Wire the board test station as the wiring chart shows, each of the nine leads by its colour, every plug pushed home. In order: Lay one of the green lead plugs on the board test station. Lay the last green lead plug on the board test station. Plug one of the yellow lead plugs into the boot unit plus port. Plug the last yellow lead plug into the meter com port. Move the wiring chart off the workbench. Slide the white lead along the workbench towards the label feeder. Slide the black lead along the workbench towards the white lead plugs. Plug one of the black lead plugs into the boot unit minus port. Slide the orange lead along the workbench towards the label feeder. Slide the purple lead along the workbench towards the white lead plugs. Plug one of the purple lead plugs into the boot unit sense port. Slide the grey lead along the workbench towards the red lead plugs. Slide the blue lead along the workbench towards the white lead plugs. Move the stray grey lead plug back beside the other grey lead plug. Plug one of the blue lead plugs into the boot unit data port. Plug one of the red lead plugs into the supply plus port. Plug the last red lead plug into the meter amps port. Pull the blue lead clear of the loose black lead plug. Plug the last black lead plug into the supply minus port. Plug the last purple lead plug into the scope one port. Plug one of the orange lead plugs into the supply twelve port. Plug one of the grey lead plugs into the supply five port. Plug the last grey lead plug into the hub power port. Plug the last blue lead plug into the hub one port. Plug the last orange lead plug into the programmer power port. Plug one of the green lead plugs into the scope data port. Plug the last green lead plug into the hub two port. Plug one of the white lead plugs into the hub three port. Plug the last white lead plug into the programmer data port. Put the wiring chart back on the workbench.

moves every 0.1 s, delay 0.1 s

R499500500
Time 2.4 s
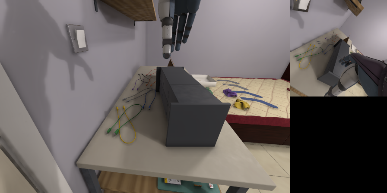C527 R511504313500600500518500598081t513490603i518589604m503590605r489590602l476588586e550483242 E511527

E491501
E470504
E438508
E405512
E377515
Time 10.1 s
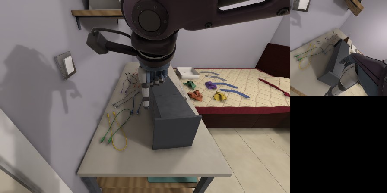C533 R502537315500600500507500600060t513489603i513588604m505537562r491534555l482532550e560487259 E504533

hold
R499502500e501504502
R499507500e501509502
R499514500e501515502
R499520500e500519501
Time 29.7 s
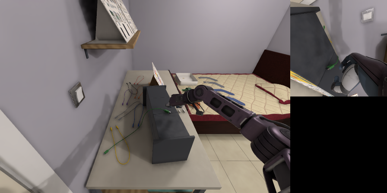C533 R542600379506582556401501510010t514523589i515556590m505537561r492534555l482533549e584565294 E504533

R537494462l500500501
R537495463e536495462
R537495462
R538495462
R538495462
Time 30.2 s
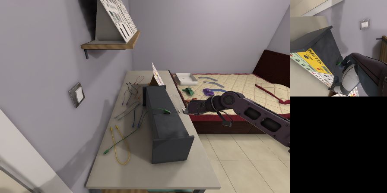C533 R560597362506582556401501510013t514522591i514557592m505537563r491534555l482533550e602564277 E504533

R538495462
R537495463
R537495463
R537495463
R537496463
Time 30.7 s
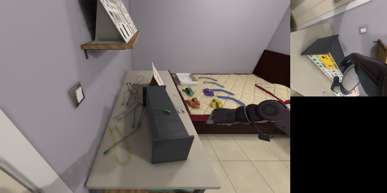C533 R579595344506582556400501510013t514522591i514557592m505537563r491534555l482533550e613562257 E504533

R537496463
R535496466
R522496478
hold
hold
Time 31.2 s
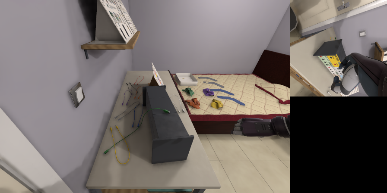C533 R594593329506582556400500510013t514522591i514557592m505537563r491534555l482533550e617559240 E504533

hold
R499500500
B500500501
B500499507
B499497519
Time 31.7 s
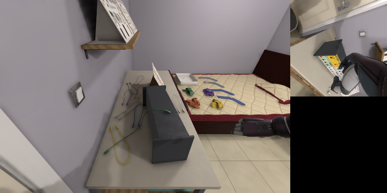C533 R594593329506583556400501510013t514522591i514557592m505537563r491534555l482533550e617559239 E504533

B498495532
B498493545
B498491556
B497490566
B497489572
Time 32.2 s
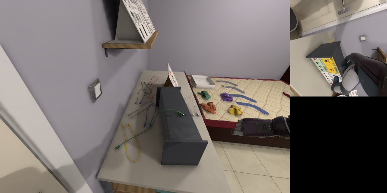C533 R594594329506583556400501510013t514522591i514557592m505537563r491534555l482533550e617559239 E504533

B497488576
B497488577
B497488576
B497489572
B497490566
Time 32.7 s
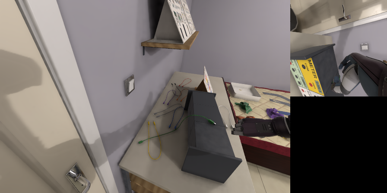C533 R594594329506583556400501510013t514522591i514557592m505537563r491534555l482533550e617559239 E504533

B498491557
B498492547
B498495534
B499497520
B500499510
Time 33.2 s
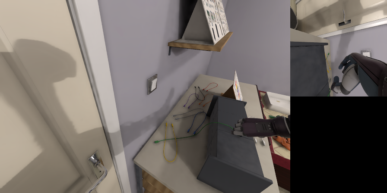C533 R594594329506583556400501510013t514522591i514557592m505537563r491534555l482533550e617559239 E504533

B499499510
B497498521
B495496535
B494495547
B493494559
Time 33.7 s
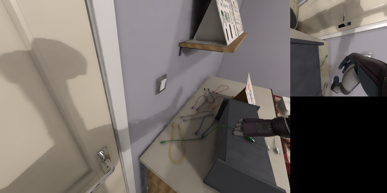C533 R595593329506583556400501510013t514522591i514557592m505537563r491534555l482533550e618559238 E504533

B492493567
B491492573
B490492575
B490492577
B491492574
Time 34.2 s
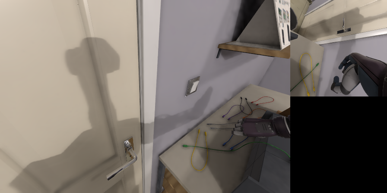C533 R594594329506583556400501510013t514522591i514557592m505537563r491534555l482533550e618559236 E504533

B492492569
B492493562
B493495553
B495496541
B497497527
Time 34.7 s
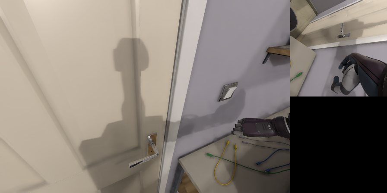C533 R594594329506583556400501510013t514522591i514557592m505537563r491534555l482533550e617559238 E504533

B498498514
R500500500500500501500
hold
hold
hold
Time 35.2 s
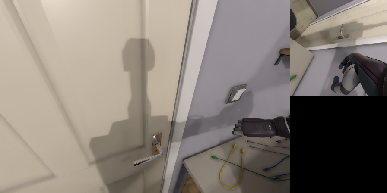C533 R595594329505583556400500510013t514522591i514557592m505537563r491534555l482533550e617559239 E504533

E497501
E481504
E453508
E419513
E387518
E364522
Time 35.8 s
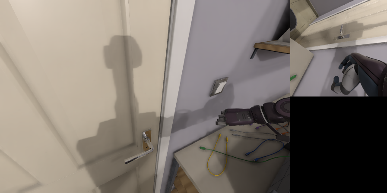C535 R571593347493583556401500489013t514522591i514557592m505537563r491534555l482533550e612558264 E492535

E351525
E350525
E361523
E383519
E414514
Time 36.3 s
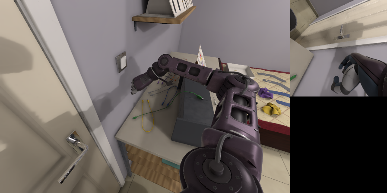C541 R480590366459583539431500428013t514522591i514557592m505537563r491534555l482533550e564555329 E453542

E449509
hold
hold
hold
hold
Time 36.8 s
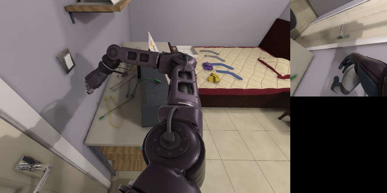C544 R440589355450583525455500411013t514522591i514557592m505537563r491534555l482533550e532554344 E435544

hold
hold
R497512505500509500500
R493524510500519500500
R491533515500527500500
R490534515500531500500
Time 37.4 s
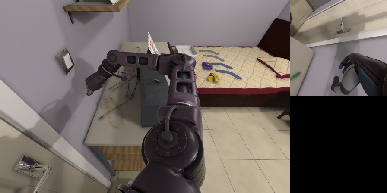C544 R438595358454583532442500419013t514522591i514557592m505537563r491534555l482533550e532555344 E435544

R491535515500533499500
R491534514501534500500
R490532514501534500500
R490531513501534501500
R490531513500535501500
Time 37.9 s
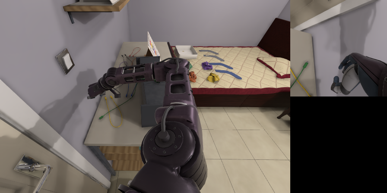C544 R435612366479583551408501462013t514522591i514557592m505537563r491534555l482533550e529559344 E435544

R491531514501535501500
R491531514501535500500
R491531514501535500500
R491533514501536500500
R492535514501536500500e458528491
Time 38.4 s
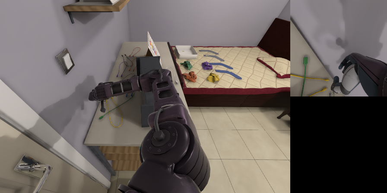C544 R431630374514583553403500525013t514522591i514557592m505537563r491534555l482533550e512573344 E435544

R492538513501535500500
R493538513501532500500
R496540508501525500500
R498536503501516500500
R500523499
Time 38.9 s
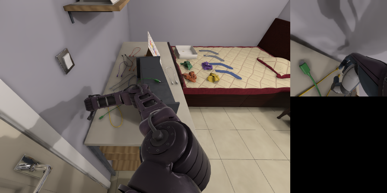C544 R429649379537583542424501566013t514522591i514557592m505537563r491534555l482533550e494586336 E435544

R501509499501502500500
hold
hold
hold
R504499489
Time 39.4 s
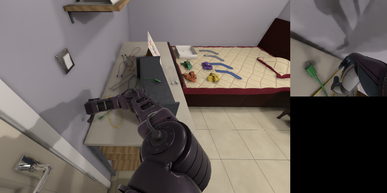C544 R429651379537583541426500567013t514522591i514557592m505537563r491534555l482533550e492587335 E435544

R508499479500499500500
R510499476
R509499480
R505499487
hold
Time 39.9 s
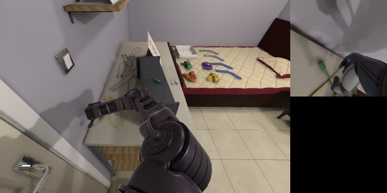C544 R433651371537583542425500566013t514522591i514557592m505537563r491534555l482533550e497588336 E435544

hold
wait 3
R499500499
hold
hold
hold
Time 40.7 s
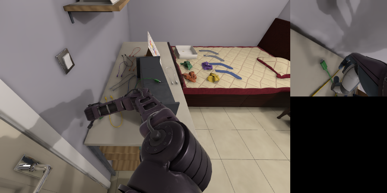C544 R433651371537583542425500566013t514522591i514557592m505537563r491534555l482533550e497588336 E435544

R494505492
R488511485500499500500
R487515485
R492516490e488506493
R497514496e492505494
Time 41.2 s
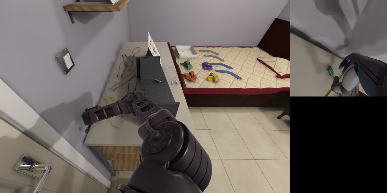C544 R429656366537583542425500566013t514522591i514557592m505537563r491534555l482533550e492591333 E435544

R499512498e495504495
hold
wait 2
R501500499
hold
hold
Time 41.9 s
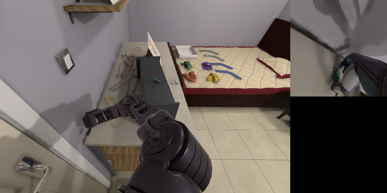C544 R428660366537583542424500566013t514522591i514558592m505537563r491534555l482533550e491592332 E435544

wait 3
R501501500t501505500i501495500
R501501501
R501500501i500495500
Ri500495500
Ri500495500
Rt500498500i501495500
